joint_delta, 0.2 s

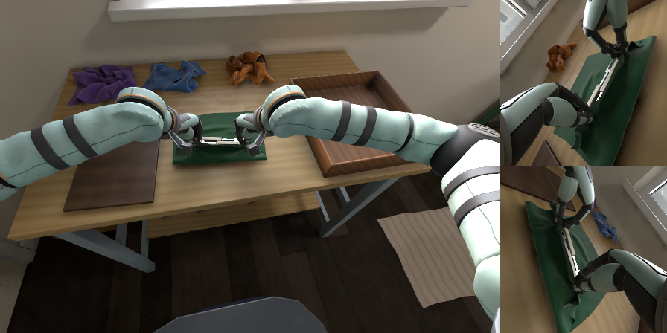R joints 70 52 -59 109 68 -75 68, 556 -92 36, 1 0 -100, 88 47 1, 0, tips 14 38 105, 18 47 106, 3 38 106. L joints 75 44 -62 100 70 -73 62, 576 39 35, 0 -1 -100, -85 53 0, 0, tips 13 -41 104, 18 -51 105, 3 -47 105. Torso joints 151. Base. Camera 203 -16 487, 52 -14 -84, -18 -98 5

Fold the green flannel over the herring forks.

R504503501507507493506500t500509497i499493498m501498499 L503505501513506490511500t501491497i499506498m500504498 B500500500
